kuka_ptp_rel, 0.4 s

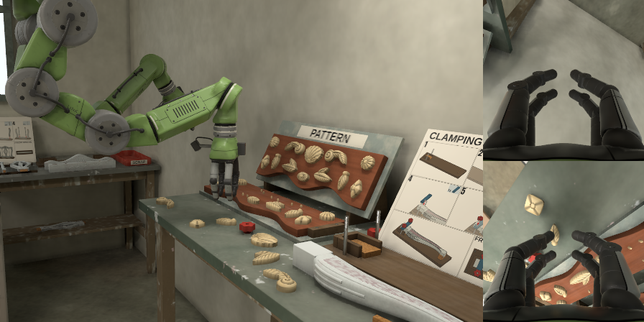R joints 4 -27 74 65 58 -144 5, 454 -219 77, 2 1 -100, 66 75 1, 26, tips 18 -21 147, 18 21 147, -18 21 147, -18 -21 147. L joints 11 -12 58 86 38 -115 -39, 586 299 206, 59 12 -80, -37 92 -13, 19, tips 19 17 147, 18 -18 147, -18 -18 147, -18 17 147. Torso joints 750. Base. Camera -110 -1268 371, 50 85 -17, 87 -50 2

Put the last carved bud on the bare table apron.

R: PTP_REL {A1 2.55, A2 0.40, A3 -6.87, A4 3.20, A5 -4.59, A6 6.14, A7 -6.63}
R: GRIP(25.9)
L: GRIP(19.6)
